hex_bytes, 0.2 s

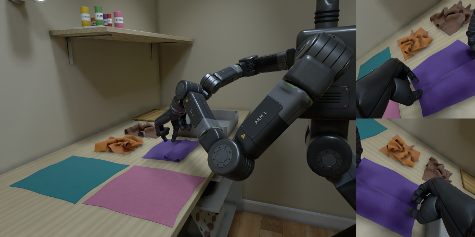R 27 315 1117, -4 99 -14, -92 2 40, 16, tips 15 31 124, 21 62 125, 4 63 125, -13 63 122, -27 65 109. L -41 314 958, 8 99 12, 92 -2 -40, 7, tips 15 -31 124, 15 -63 125, 7 -43 74, -10 -40 66, -22 -39 60. Base. Camera 1191, 0 24 97, 100 2 0

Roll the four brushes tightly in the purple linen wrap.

81C7E57BE7DC8147EDD468008008008008008008008008008008008008008008008238197C783F815819ED5800800800800800800800800800800800800800800800800800800
